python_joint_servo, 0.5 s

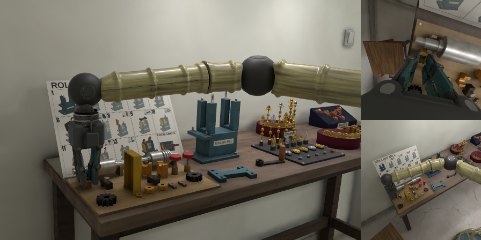R joints 93 16 82 61 97 85 -101, 946 -21 32, 0 1 -100, -57 -82 0, 18. Torso joints 542. Base. Camera 369 740 400, 37 -90 -22, -92 -39 4
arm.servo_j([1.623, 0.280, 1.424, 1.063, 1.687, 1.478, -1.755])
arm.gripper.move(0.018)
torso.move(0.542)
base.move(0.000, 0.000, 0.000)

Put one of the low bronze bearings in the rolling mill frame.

arm.servo_j([1.646, 0.282, 1.429, 1.069, 1.697, 1.499, -1.753])
arm.gripper.move(0.000)
